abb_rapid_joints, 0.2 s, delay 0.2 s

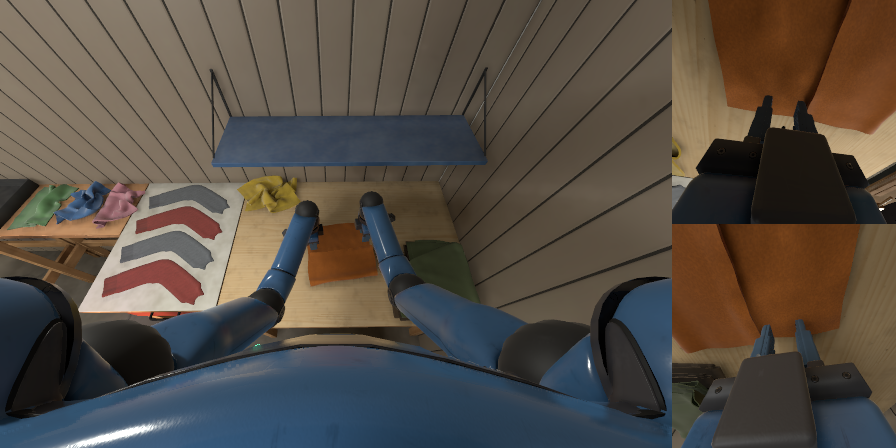R joints -11 23 68 0 -91 -89, 561 -120 32, 0 0 -100, 99 17 0, 33. L joints -15 17 77 0 -93 -65, 524 94 32, 0 0 -100, -99 -17 0, 33. Torso joints 726. Base. Head 0 58. Camera 99 0 857, 53 0 -85, 0 -100 0
T_ROB_R: MoveAbsJ [-11.3,22.6,68.0,-0.1,-90.8,-88.6], vmax, fine, tool0;
T_ROB_R: g_MoveTo 32.6;
T_ROB_L: MoveAbsJ [-15.3,16.8,76.6,0.1,-93.4,-65.1], vmax, fine, tool0;
T_ROB_L: g_MoveTo 32.8;
Set_torso [726.0];
Set_base [0.0,0.0,0.0];
Set_head [0.0,58.0];

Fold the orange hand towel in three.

T_ROB_R: MoveAbsJ [-11.2,25.4,65.8,-0.1,-91.4,-88.7], vmax, fine, tool0;
T_ROB_L: MoveAbsJ [-14.4,19.1,75.4,0.0,-94.4,-65.9], vmax, fine, tool0;
Set_base [-0.1,-0.1,0.0];
